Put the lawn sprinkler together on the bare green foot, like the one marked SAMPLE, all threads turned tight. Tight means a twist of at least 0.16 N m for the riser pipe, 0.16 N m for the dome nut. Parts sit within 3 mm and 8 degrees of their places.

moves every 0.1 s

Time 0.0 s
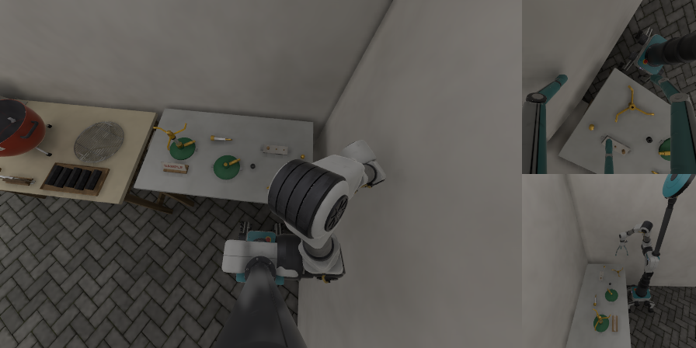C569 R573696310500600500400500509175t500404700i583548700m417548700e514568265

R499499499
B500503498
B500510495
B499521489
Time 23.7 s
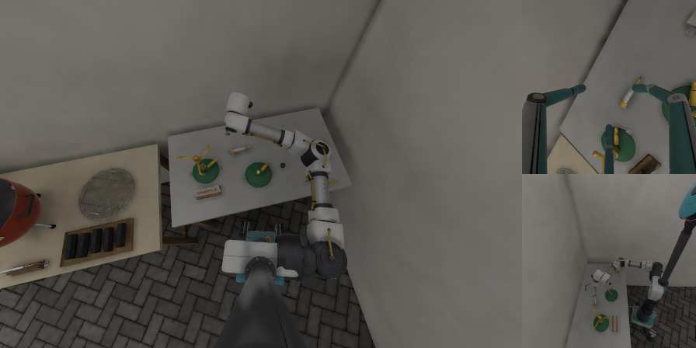C569 R467704397485593534521537409099t500444700i548528700m452528700e555663330

R496540489496500500500t500512500i490494500m510494500
R496540489494500499500t500512500i490494500m510494500
R496539491490500497500t500512500i490494500m510494500
R496539492487499496500t500505499i493496499m507496499
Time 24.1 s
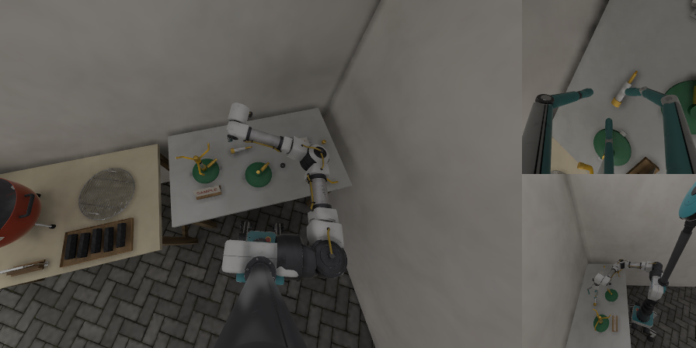C569 R466716394485594529521532408072t500458700i537521700m463521700e554671329

R496539494485499496500t500520496i475486494m525486494
R496540495484499495500t500503500i498499500m502499500
R497540497484499494500t500513498i485492497m515492497
R497538498485500494500t500492502i510506503m490506503
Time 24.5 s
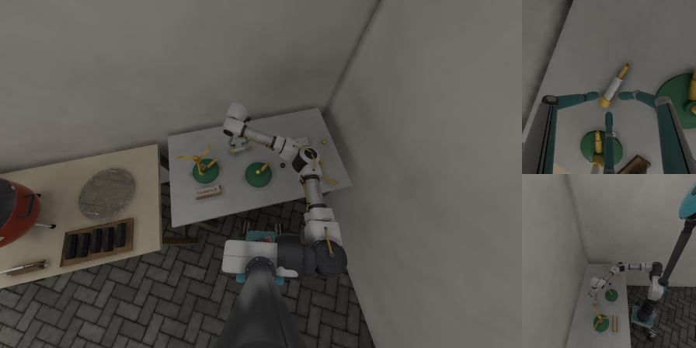C569 R465733391490599509523511403040t500472698i522513698m478513698e545674329

R497528499489500495500
R498517499i511506502m489506502
hold
hold
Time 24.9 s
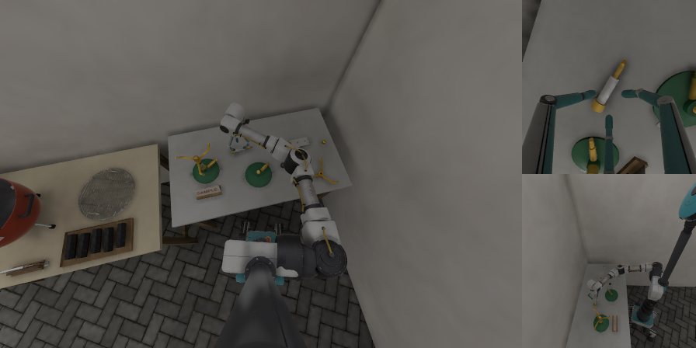C569 R465741390494600498524500403057t500465700i530517700m470517700e538675328

R500499499500500500500
hold
hold
R499499499
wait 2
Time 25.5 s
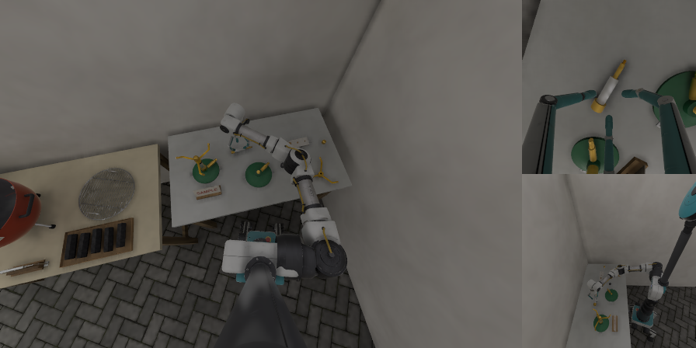C569 R466741390494600498524500403057t500465700i530518700m470518700e538675329

R499504499t500503499i496498499m504498499
R499510499t500515496i482490495m518490495
R498518499t500504499i496497499m504497499
R498522499t500497502i505502502m496502502
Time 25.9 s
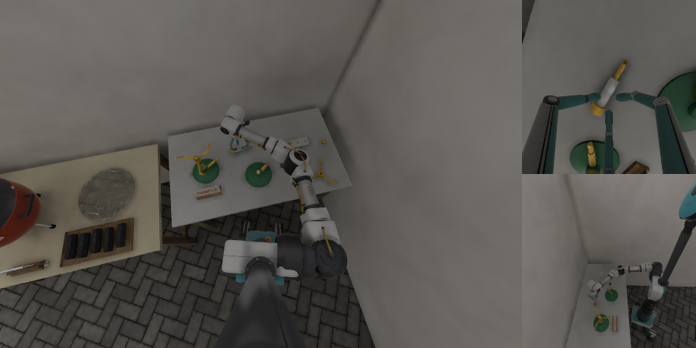C569 R465745390494600498524500403038t500473698i521512697m479512697e537676328

R498524499i509505503m491505503
R498523499
R499519499
R499514499e498503498
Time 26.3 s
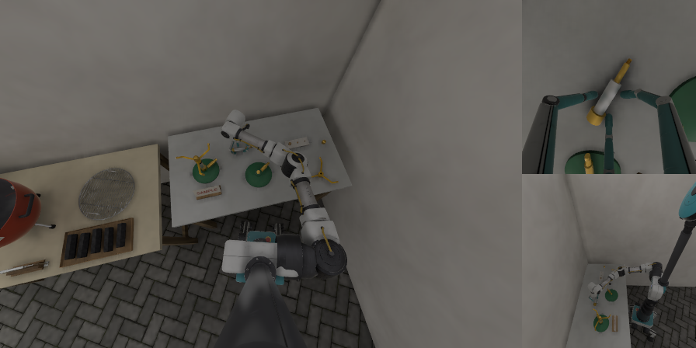C569 R465753390494600498524499403050t500468700i527516700m473516700e536680327

hold
hold
hold
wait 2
Rt500507500i495497500m505497500
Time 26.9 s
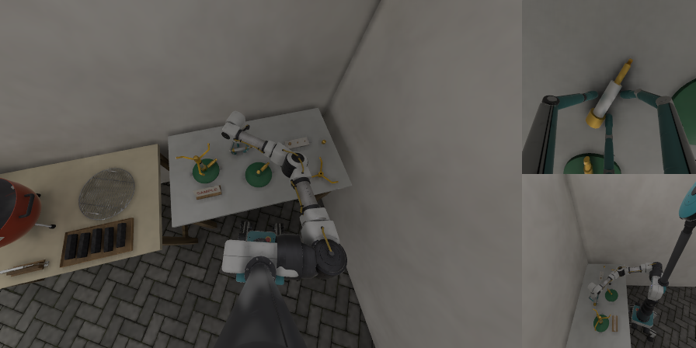C569 R465754390494600498524500403050t500468700i528516700m473516700e536680327

Rt500512500i490494500m510494500
Rt500507500i490494500m510494500
Rt500504498i495497498m505497498
Rt500508497i493496497m507496497
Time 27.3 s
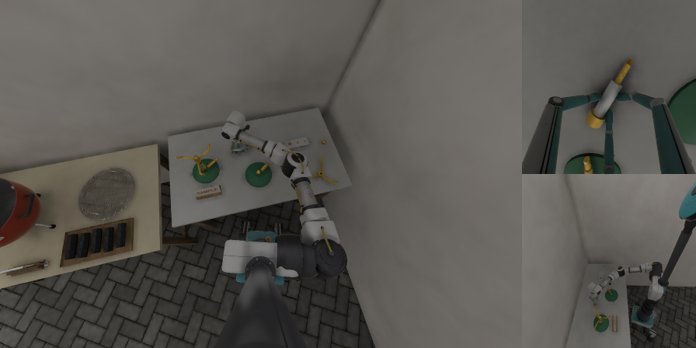C569 R465754390494600498524500403031t500477700i518511699m482511699e536680327

Rt500510497i494496497m506496497
R499495499500502501500t500510498i493494498m507494498
R500488499499506503500i494493498m506493498
R501478499498512505500
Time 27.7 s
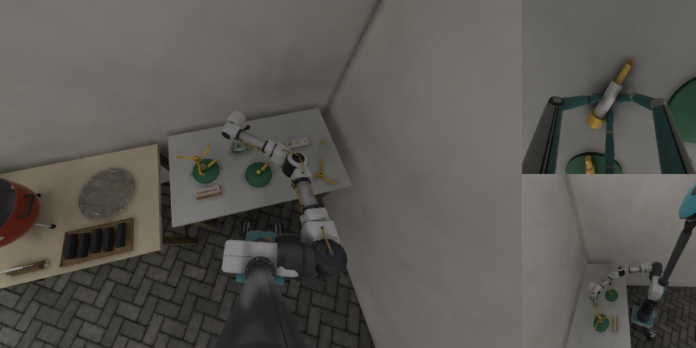C569 R465753390493600498521500402027t500479699i516511698m484511698e537680327

R502471499497517507500i495493498m505493498
R502468497496519508500
R504470495495520509500
R506474493494520509500i496493498m504492498
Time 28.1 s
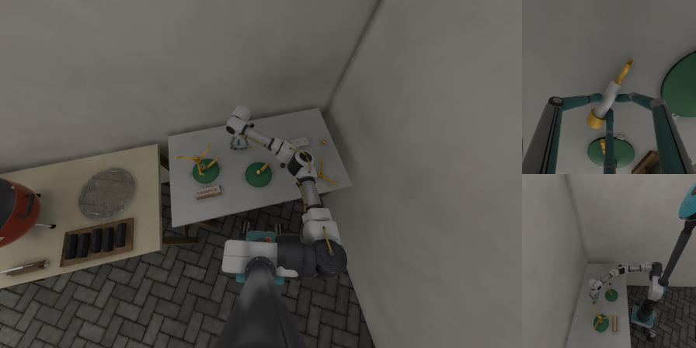C569 R465744390483598497500497400027t500478699i516510698m484511698e544679328

R508478492493521509500
R509481491492521508500
R509483490492520508500
R509484489491520508500t500510497i497493498m503493498
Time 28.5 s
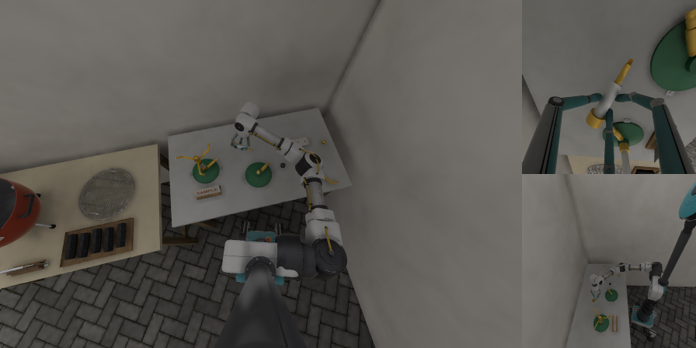C569 R467737387471596495476487404027t500478699i516510698m484510698e553682327

R509485489491520508500
R510486489490520508500
R510487489490519508500
R510487489489519508500i498493499m502492499
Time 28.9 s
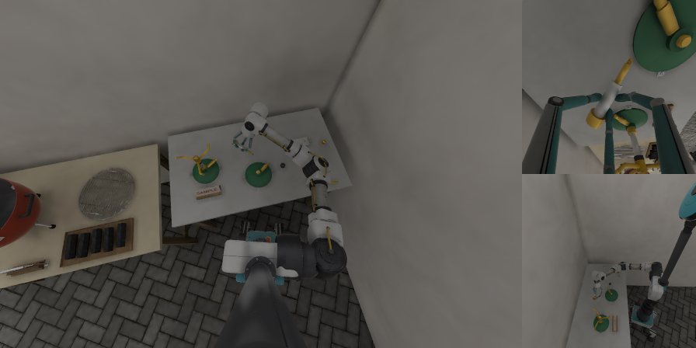C569 R470732383460591493455474414027t500478699i516510698m484510698e562686324

R510487489488518508500
R510488488488518508500
R510489488487518507500e523509490
R510489488487518507500
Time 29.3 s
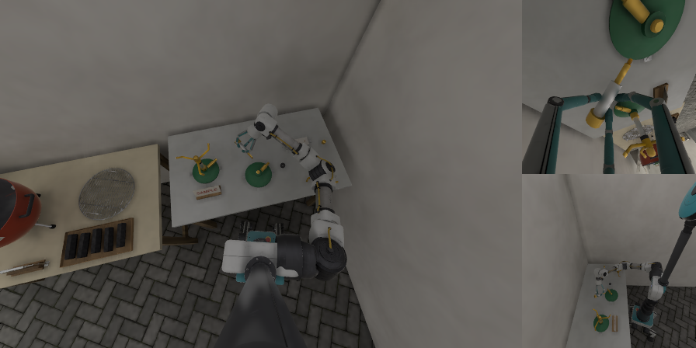C569 R473728379449586491441458431027t500477699i516509698m484509699e570690321

R510490489486517507500
R510491488486517507500
R510492489485516507500
R510493489485516507500
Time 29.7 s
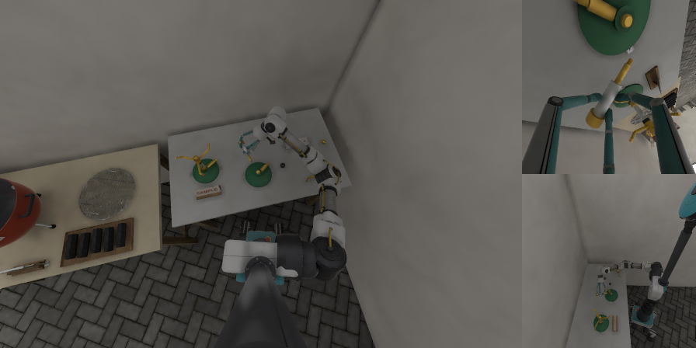C569 R476725375440579489433442453027t500477699i516509698m484509699e577694317

R509493489485516507500
R509494489484516507500
R509494488483515507500
R509495489483514506500
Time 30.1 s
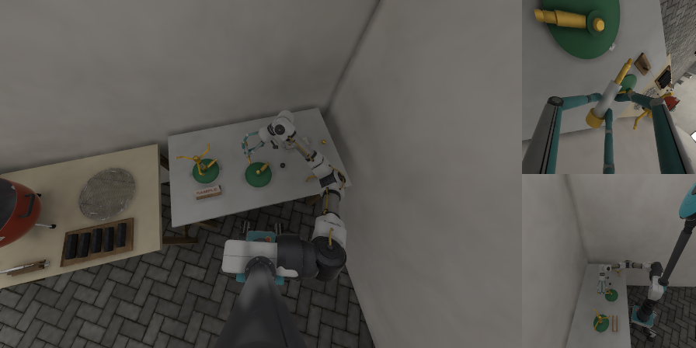C569 R478722372430571487432430478027t500477699i516509698m484509699e583699312

R509497489483514506500
R509497490482514506500
R509498489482513506500i493496497m508496497
R509498489481512506500
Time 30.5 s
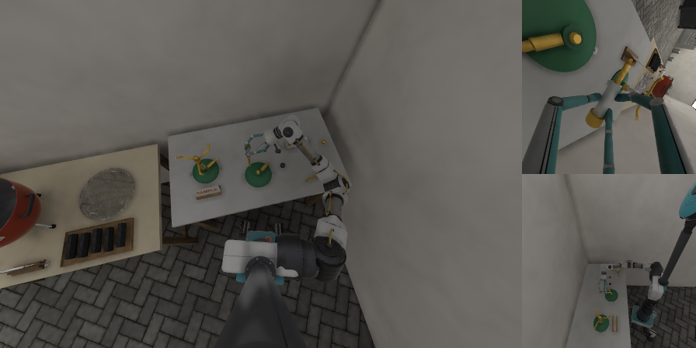C569 R481721368423562486437423506027t500477699i516509698m484509698e588703306

R508499490481512506500
R508500490481512506500i495494498m503495498
R508500490481511506500
R508500490480510506500
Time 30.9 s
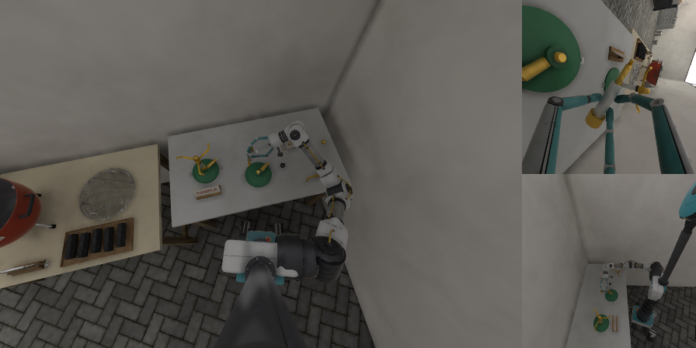C569 R484720364416552485446422532025t500478699i514510697m486510697e592707301

R508501490480510506500i497493499m503494499
R508502490480509506500
R508503490479509506500
R508503490479508506500e511507485
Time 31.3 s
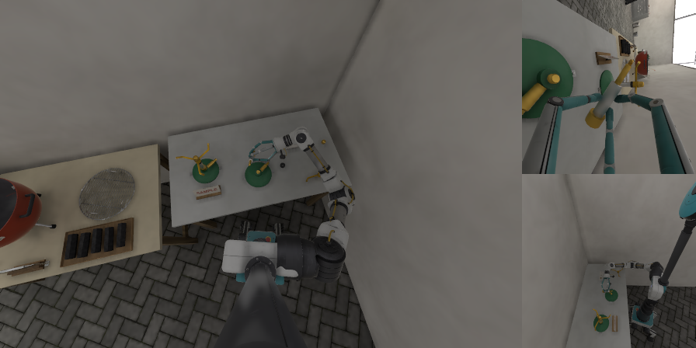C569 R486721361410541483457429556025t500478699i514510698m486509698e595711295

R507503490479508506500
R507504490479507505500
R507503490478506505500i498493498m502494498
R507504490478506505500
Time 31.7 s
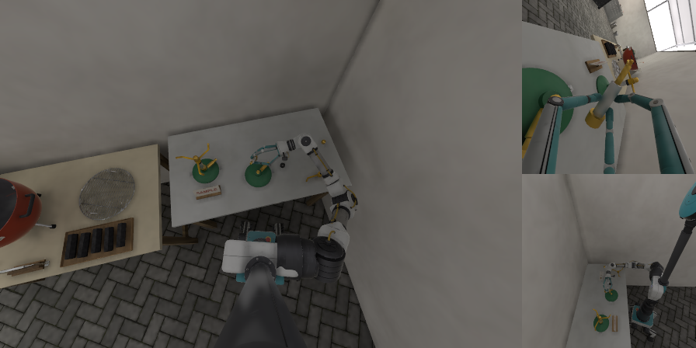C569 R489721358406530482468444576025t500478699i514510698m486509698e598713290

R507504490478505506500
R507505490478505506500
R507505490478504505500
R507507490477503505500i499492498m501494499
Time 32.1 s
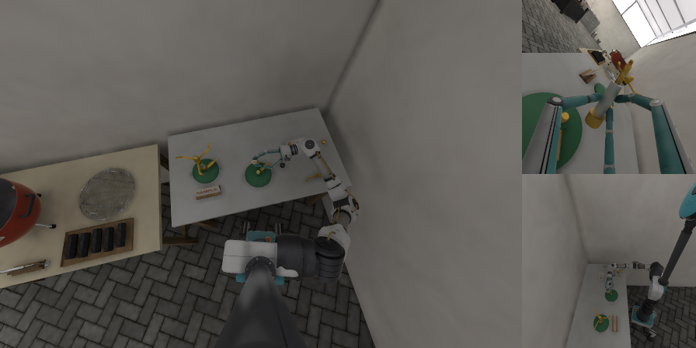C569 R491723355403518482477464590025t500478699i514510698m486509697e600716284

R507507490477502505500
R507510490477502505500
R507514490478502505500
R505515491481501505500
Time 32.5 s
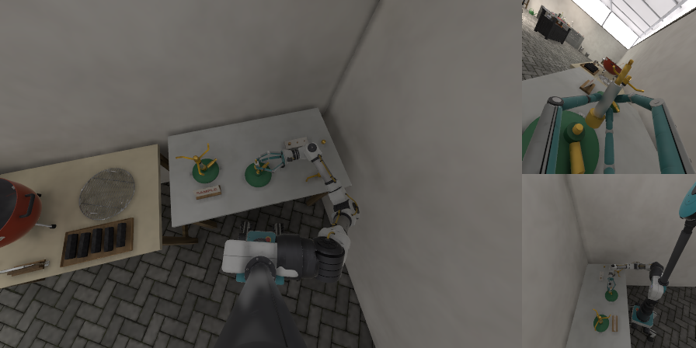C569 R494725351402506482481489598025t500477699i514509697m486509698e601719280

R503512494487500503500
R501506497
R499502498498500500500
hold
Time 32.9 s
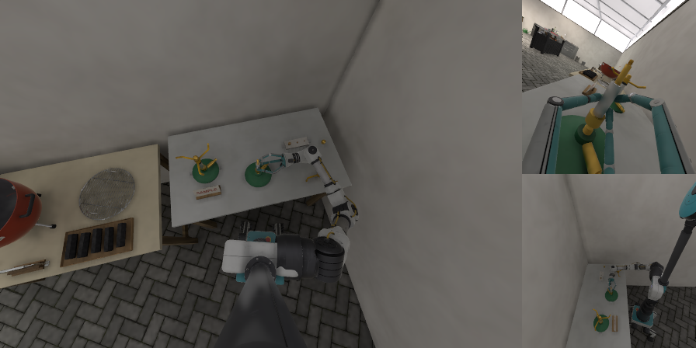C569 R495729350402500481481500598025t500478699i514510697m486509698e600721278

Ri499492499m500494499
R499499499
hold
hold
hold
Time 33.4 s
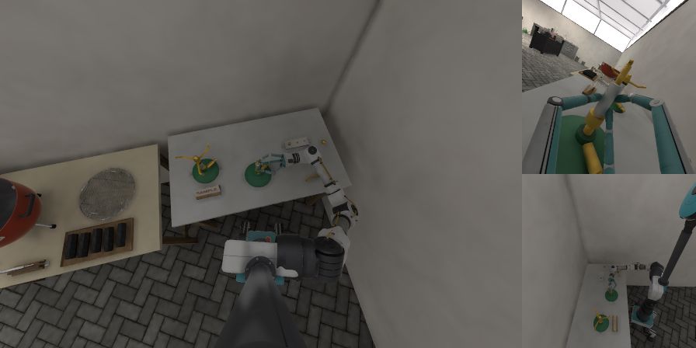C569 R495729350402501482482500598025t500478699i514510698m485509698e600721278

R499499499
R499501499
R499502499
R499504499501500499500
R499504499
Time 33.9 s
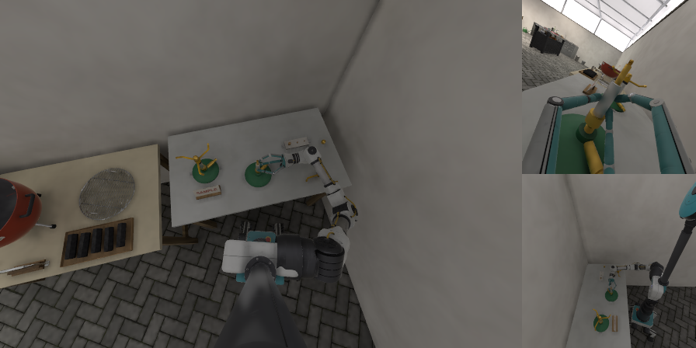C569 R495730350402501482482499598025t500478699i514510698m485509698e600721278

R499505499501500499500
R498505499501500499500
R498505499
R499505499e501498502
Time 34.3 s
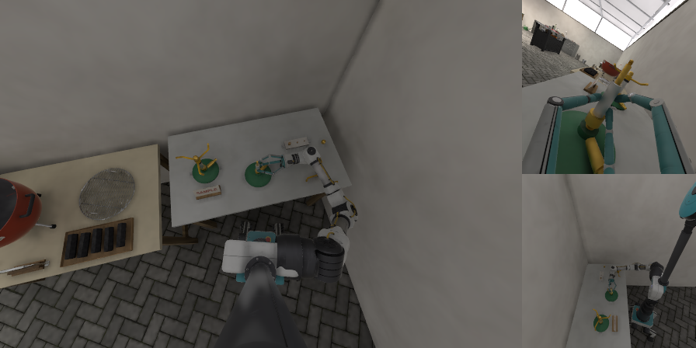C569 R494732350402502482482498598025t500478699i514510698m485509698e599722278

R499505499
R500503500
R499501499
hold
hold
